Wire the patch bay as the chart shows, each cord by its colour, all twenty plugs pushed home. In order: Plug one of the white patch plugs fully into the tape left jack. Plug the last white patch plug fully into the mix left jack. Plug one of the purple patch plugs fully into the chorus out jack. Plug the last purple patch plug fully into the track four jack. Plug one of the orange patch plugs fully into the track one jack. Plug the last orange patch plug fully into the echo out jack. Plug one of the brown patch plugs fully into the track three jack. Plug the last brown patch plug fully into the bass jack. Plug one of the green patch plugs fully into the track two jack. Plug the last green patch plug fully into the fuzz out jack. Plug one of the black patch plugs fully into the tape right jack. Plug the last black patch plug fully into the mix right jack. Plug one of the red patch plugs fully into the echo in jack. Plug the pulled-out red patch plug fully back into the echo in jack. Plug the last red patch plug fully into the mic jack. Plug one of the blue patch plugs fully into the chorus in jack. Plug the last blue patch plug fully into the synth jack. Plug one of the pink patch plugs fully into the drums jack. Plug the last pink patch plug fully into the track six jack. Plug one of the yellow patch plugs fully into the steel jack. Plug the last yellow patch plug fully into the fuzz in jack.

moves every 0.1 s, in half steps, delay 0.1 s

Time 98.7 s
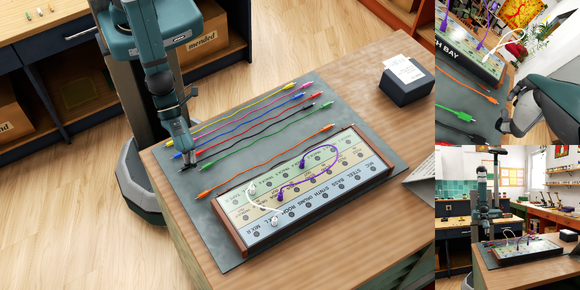C553 R460755428504599488532487406012t518528606i518566608m506543574e434626495

hold
hold
Rt513506503i499507504m500500502
Rt535523500i499534510m499512532
Rt546541489i501558502m497555551
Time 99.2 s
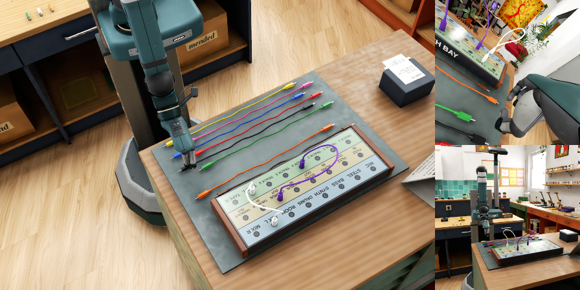C553 R460755428504599488532488406011t525531608i517571611m506543576e434626495

Rt535554475i508563486m498600529
Rt508555467i509539484m500597494
Rt490540474i508516489
Rt487520486i504506494m501511492
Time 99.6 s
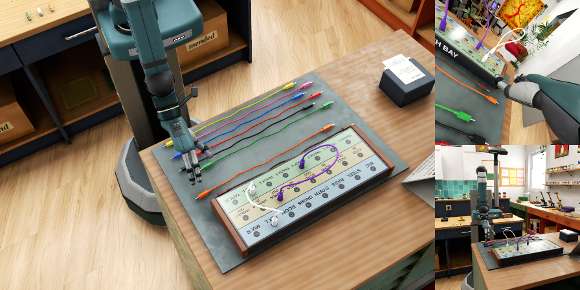C553 R460755428504599488532488406034t569591581i524638603m504643612e434626495

Rt492504500i502500500m500492507
Rt495493510i503493507m500448522
Rt491485517i502479517m500405497
Rt482480516i502474518m501407455
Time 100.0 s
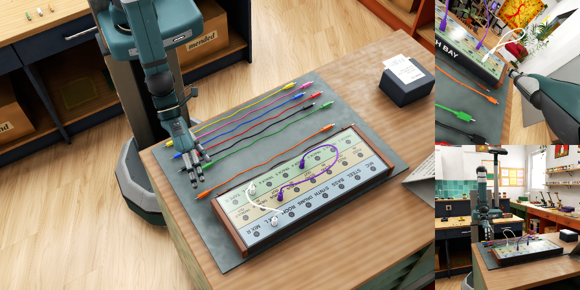C553 R460755428504599488532488406012t555599581i528635605m504616625e434626495

Rt480483510m502445442
Rt485489505i500488506
Rt492496501
Rt498497501m500500493
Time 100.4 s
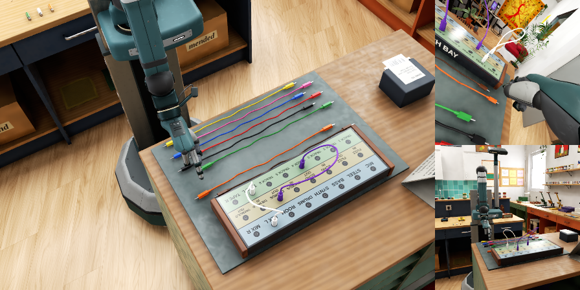C553 R460755428504599488532488406000t534580594i529611621m505540570e434626495

R501506498
R505532489t500498500m500501496
R509558477
R508574479
